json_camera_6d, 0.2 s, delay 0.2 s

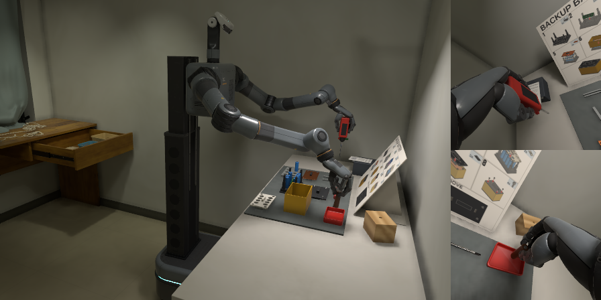R 430 161 1270, -4 96 29, 82 20 -53, 8, tips 17 36 123, 25 64 125, 6 57 123, -14 43 56. L 631 -107 1773, -1 96 29, -98 -6 16, 36, tips 13 -21 123, 26 -72 125, 6 -74 125, -14 -67 121. Base. Camera 613, 3 -96 -28
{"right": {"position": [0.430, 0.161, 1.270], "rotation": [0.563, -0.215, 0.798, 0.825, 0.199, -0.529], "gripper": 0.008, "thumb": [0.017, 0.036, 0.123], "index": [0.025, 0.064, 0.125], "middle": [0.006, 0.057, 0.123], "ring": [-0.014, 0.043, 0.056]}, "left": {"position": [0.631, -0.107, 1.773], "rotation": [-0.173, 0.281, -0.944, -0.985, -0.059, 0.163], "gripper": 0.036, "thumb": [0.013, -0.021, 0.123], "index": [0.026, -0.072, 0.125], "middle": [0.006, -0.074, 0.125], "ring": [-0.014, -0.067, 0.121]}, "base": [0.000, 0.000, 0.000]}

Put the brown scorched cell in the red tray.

{"right": {"position": [0.429, 0.180, 1.277], "rotation": [0.564, -0.216, 0.797, 0.825, 0.187, -0.533], "gripper": 0.000, "thumb": [0.019, 0.049, 0.119], "index": [0.024, 0.052, 0.121], "middle": [0.006, 0.054, 0.123], "ring": [-0.013, 0.043, 0.057]}, "left": {"position": [0.630, -0.109, 1.773], "rotation": [-0.173, 0.281, -0.944, -0.985, -0.058, 0.163], "gripper": 0.021, "thumb": [0.018, -0.053, 0.113], "index": [0.024, -0.052, 0.120], "middle": [0.006, -0.060, 0.120], "ring": [-0.015, -0.067, 0.121]}, "base": [0.000, 0.000, 0.000]}
